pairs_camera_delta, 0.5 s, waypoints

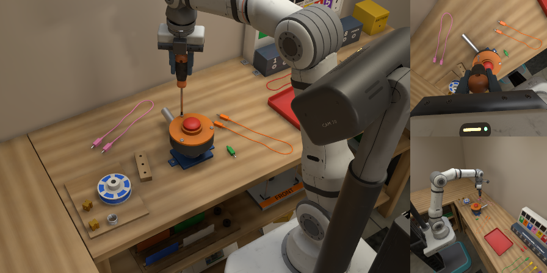R -61 -174 1297, -3 70 71, 100 7 -3, 31. Base. Camera 1920, 2 -71 -71

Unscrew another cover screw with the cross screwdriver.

position x=-3 y=-8 z=-16 rotation rx=-1.0 ry=+28.7 rz=+28.9 grip=-10 | base forward=+0 left=+0 turn_left=+0.0
